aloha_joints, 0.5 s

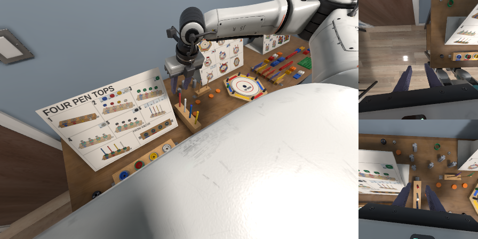R joints 104 60 -106 115 -98 77 -117, 471 -277 182, 24 -3 -97, -11 -99 0, 50. L joints 121 83 -96 114 -76 112 -140, 340 411 309, 0 0 -100, 11 -99 0, 44. Torso joints 381. Base. Head -34 57. Camera 128 -40 557, 46 -31 -83, -57 -82 0
[2.119, 1.456, -1.671, 1.994, -1.321, 1.947, -2.445, 0.34, 1.818, 1.048, -1.843, 2.015, -1.705, 1.348, -2.045, 0.39, 0.381, 0.000, 0.000, 0.000, -0.601, 0.987]

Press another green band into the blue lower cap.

[2.119, 1.455, -1.670, 1.993, -1.320, 1.949, -2.444, 0.34, 1.725, 0.954, -1.847, 1.613, -1.769, 1.205, -2.192, 0.39, 0.381, 0.000, 0.000, 0.000, -0.599, 0.986]
